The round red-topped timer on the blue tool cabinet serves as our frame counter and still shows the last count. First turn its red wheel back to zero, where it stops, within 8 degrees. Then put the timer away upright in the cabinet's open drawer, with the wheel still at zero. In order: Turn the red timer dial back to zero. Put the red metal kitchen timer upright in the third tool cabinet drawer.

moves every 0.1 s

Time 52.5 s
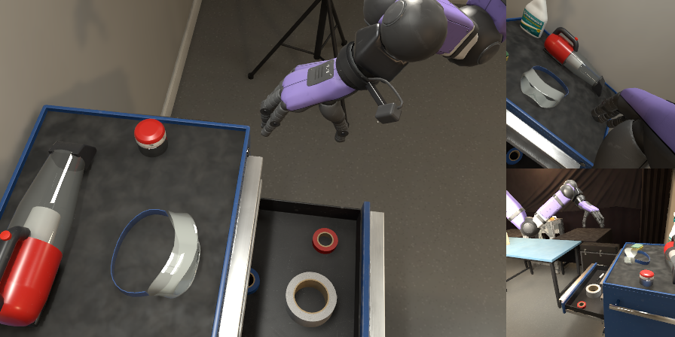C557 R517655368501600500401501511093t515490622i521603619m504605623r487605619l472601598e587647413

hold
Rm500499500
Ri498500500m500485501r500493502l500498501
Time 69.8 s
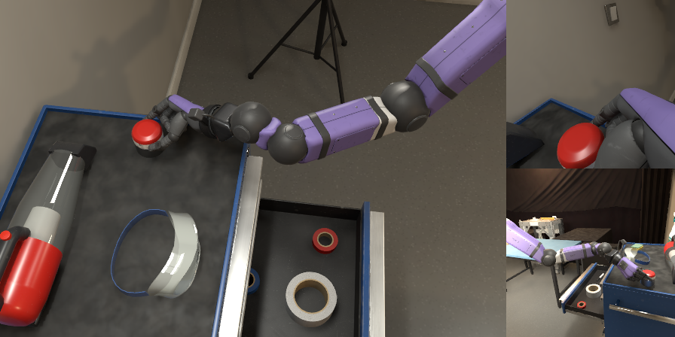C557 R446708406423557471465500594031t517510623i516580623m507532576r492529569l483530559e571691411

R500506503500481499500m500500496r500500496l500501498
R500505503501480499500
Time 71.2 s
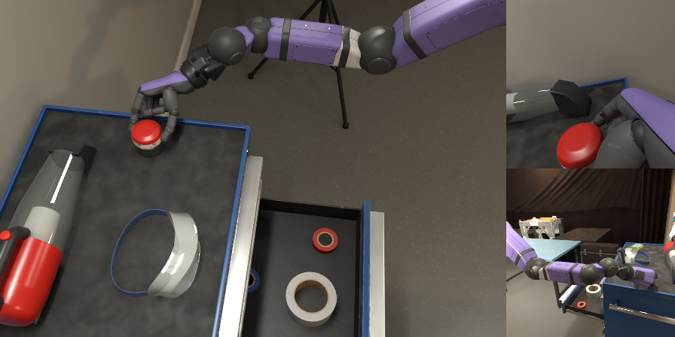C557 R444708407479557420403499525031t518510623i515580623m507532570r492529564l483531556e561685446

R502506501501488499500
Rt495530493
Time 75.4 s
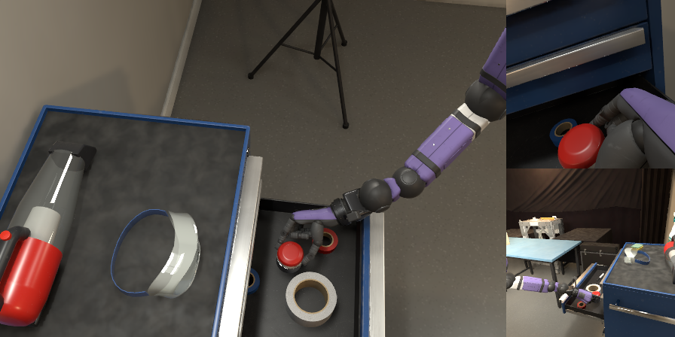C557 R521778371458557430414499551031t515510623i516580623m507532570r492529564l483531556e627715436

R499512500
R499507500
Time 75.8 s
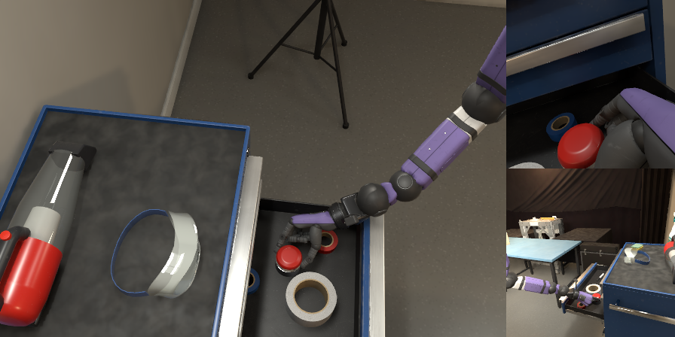C557 R520781371458557429414499551031t516510623i516580623m507532570r492529564l483531556e625715434

R499505502501490499500t500531492
R499504502501491500500
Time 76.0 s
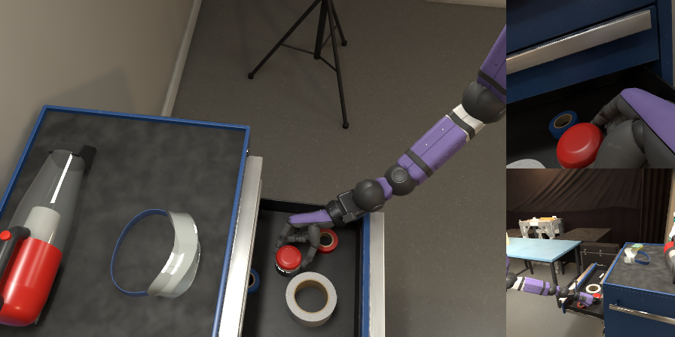C557 R520782371463557427411500545031t518510623i516580623m507532570r492529564l483531556e626715435

R501504502500494500500
R502504501500498499500
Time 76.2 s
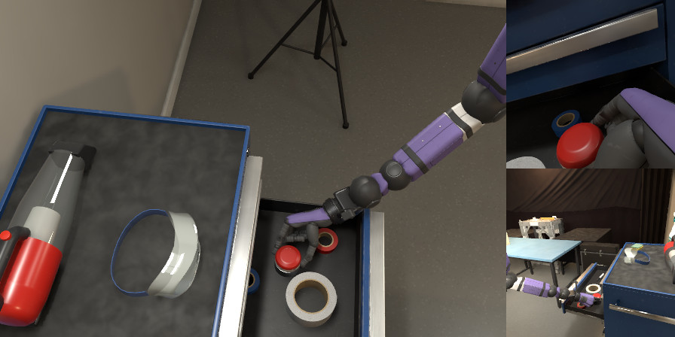C557 R520782371467557424408499539031t518510623i516580623m507532570r492529564l483531556e626715435

Rt497531492
hold
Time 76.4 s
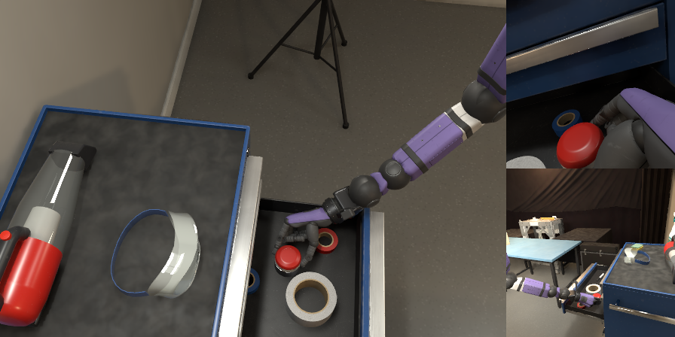C557 R520782371467557424408499539031t518510623i516580623m507532570r492529564l483531556e626715435

Rt498517497i501482498r500500499
R502503501501498499500t500502500i500498500r500500499
R502502501t500498500i500501500r499500500
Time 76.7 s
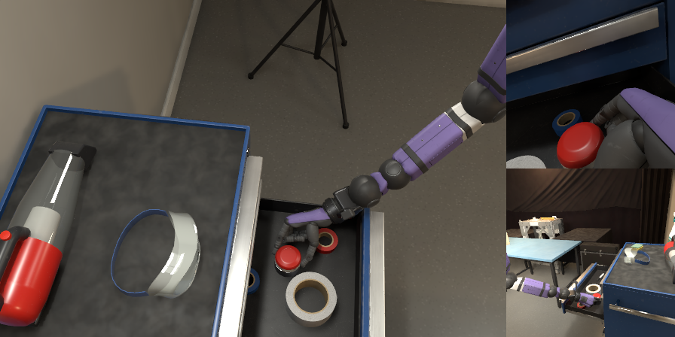C557 R520782371467557424408500539032t518510623i516581623m507532570r492529564l483531556e626715435

R501501501t500497500i500502500r499500500
R501498501t500497500i500502500r500500499
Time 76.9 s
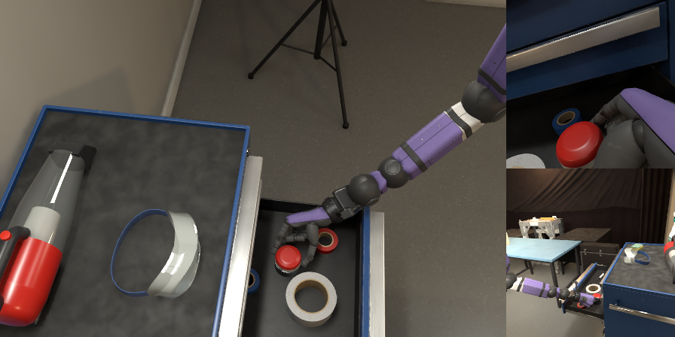C557 R520782371469557424407500538034t519508623i516583623m507532570r492529564l483531556e626715435

R501493502t499494499i500506499m500500504r500500503l500500502
R502487504t498491499i500510498m500501510r500501505l500499506
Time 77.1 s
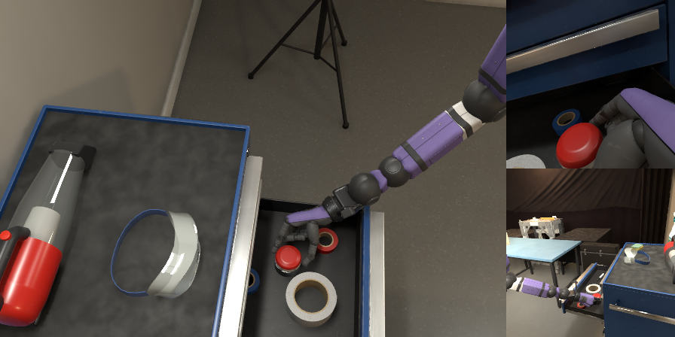C557 R520781371469557424407500538037t519506623i516585623m507533570r492529564l483531556e627715436

R504478508t497494499i499509498m500501511r499501505l500500510
R507472515i499505499m499503510l500500505
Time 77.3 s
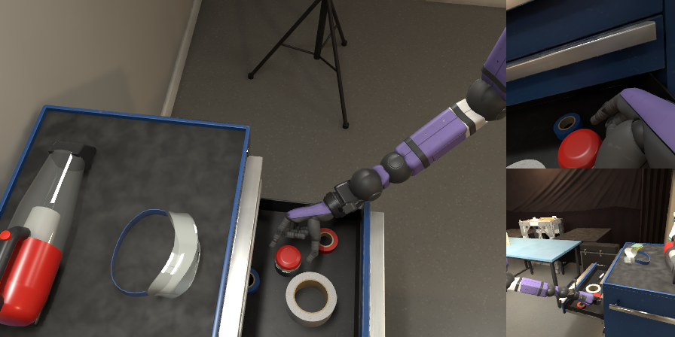C557 R521776373469558424407500538048t517500622i516593621m507533578r492530569l482531562e630715437

R513468525m499503507r500500506l500500505
R517467532m500502505r500500505l501500505
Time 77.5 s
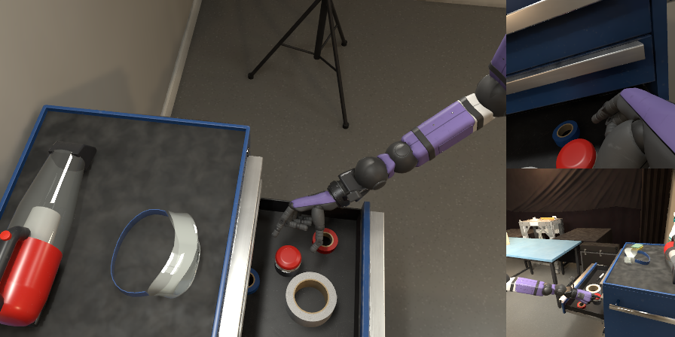C557 R522772376469558424407500538050t516499622i516594621m506535583r492530571l482531564e636715440

R520469538m500501503r500500505
R520472539t500501500r500501503
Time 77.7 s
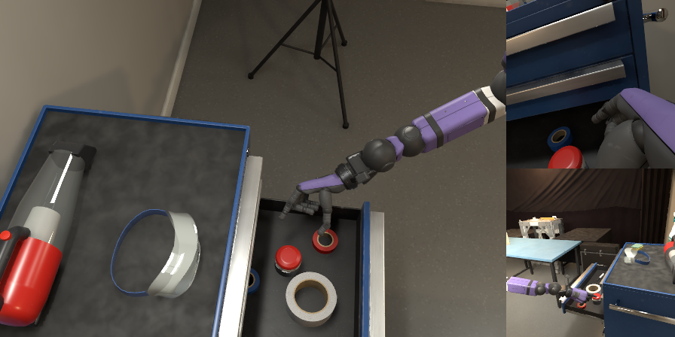C557 R526764383469558424407500538051t515499622i515595621m506536586r492530575l482531567e645714442

R520475539l500501502
R517479533
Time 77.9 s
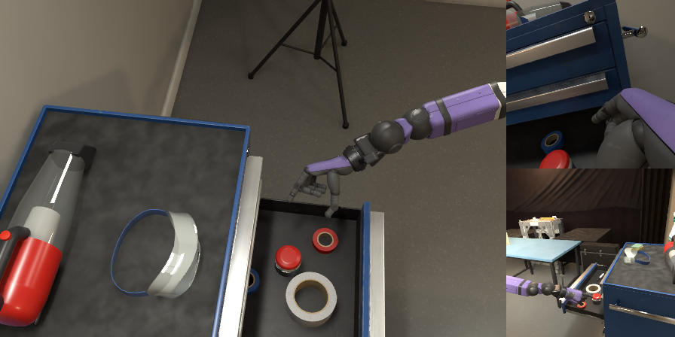C557 R531759392469558424408500538051t515500622i515594621m506536586r492530577l483531568e652712440

R512485524
R507491514l500501501
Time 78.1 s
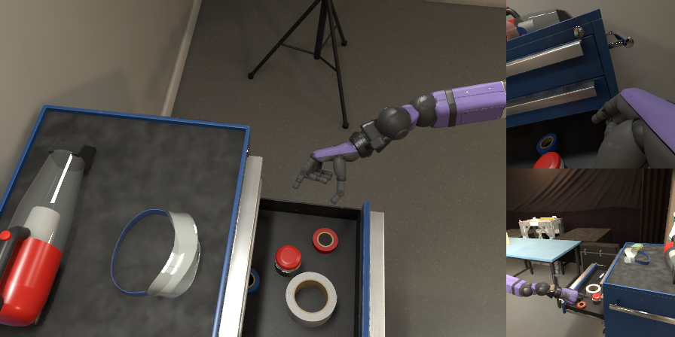C557 R535754399469557424408500538050t515500622i515594621m506536586r492531578l482531569e656711436

Rl500501501
hold
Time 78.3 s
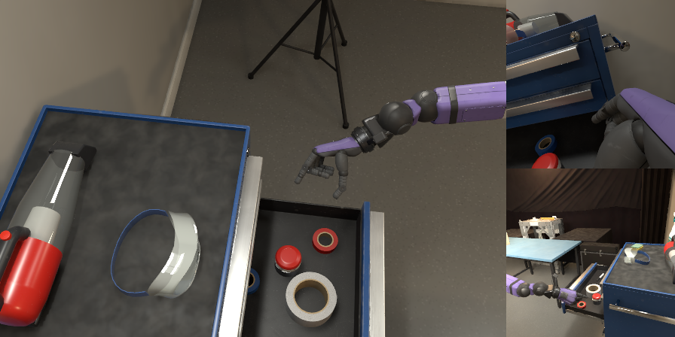C557 R535753401469557424407500538050t515500622i515594621m506536586r492531578l482532570e657711435

hold
hold
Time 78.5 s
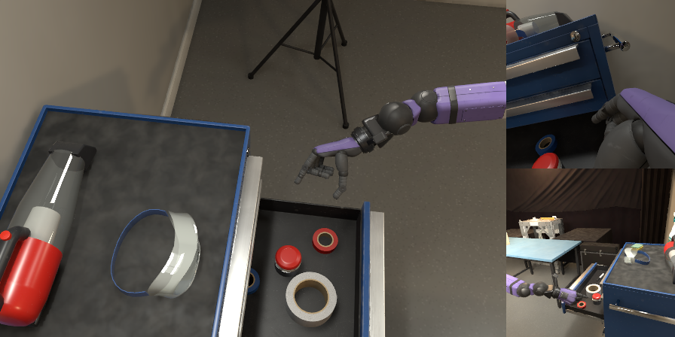C557 R535753401469557424407500538050t515500622i515594621m506536586r492531578l482532570e657711435

R500500500
hold
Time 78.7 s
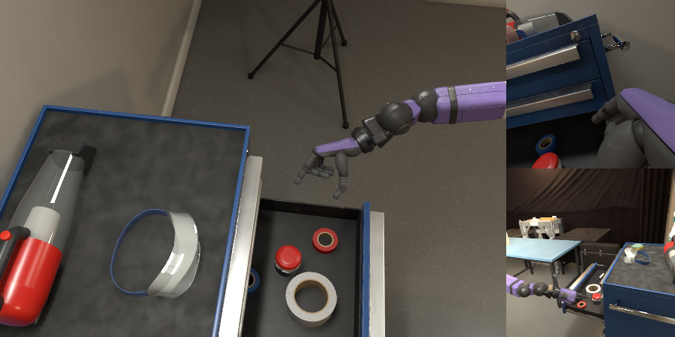C557 R535753401469557424407500538050t515500622i515594621m506536586r492531578l482532570e657711435

hold
hold
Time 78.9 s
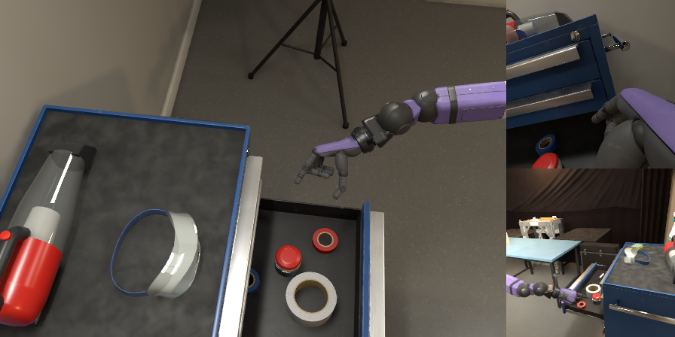C557 R535753401469557424407500538050t515500622i515594621m506536586r492531578l482532570e657711435

hold
hold
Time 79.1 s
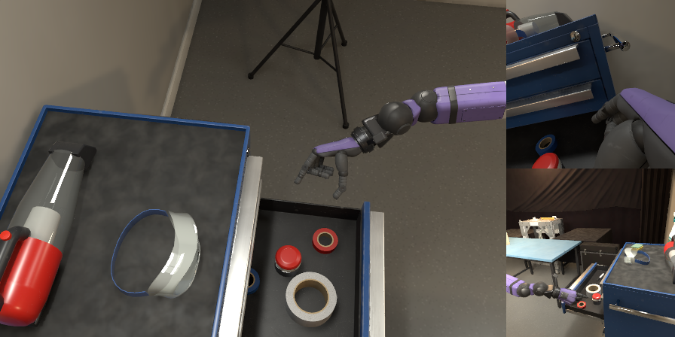C557 R535753401469557424407500538050t515500622i515594621m506536586r492531578l482532570e657711435

done
